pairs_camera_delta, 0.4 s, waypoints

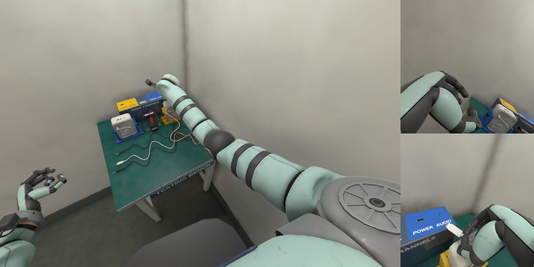R -171 -178 720, -50 37 79, 42 -69 59, 0, tips 14 32 91, 16 44 92, 6 37 53. L -417 113 426, 39 -57 73, 91 36 -20, 12, tips 14 -22 91, 15 -56 92, 5 -36 62. Base. Head -21 45. Camera 1385, 4 -64 -77

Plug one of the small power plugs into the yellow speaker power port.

R: position x=+1 y=-8 z=-10 rotation rx=+0.1 ry=+0.0 rz=+0.1 thumb thumb_x=+2 thumb_y=+9 thumb_z=-4 index index_x=+2 index_y=-8 index_z=-5 middle middle_x=+0 middle_y=+1 middle_z=-1 | L: position x=+0 y=+0 z=+0 rotation rx=+0.0 ry=-0.1 rz=+0.0 thumb thumb_x=+0 thumb_y=+0 thumb_z=+0 index index_x=+0 index_y=+0 index_z=+0 middle middle_x=+0 middle_y=+0 middle_z=+0 | base forward=+0 left=+0 turn_left=+0.0
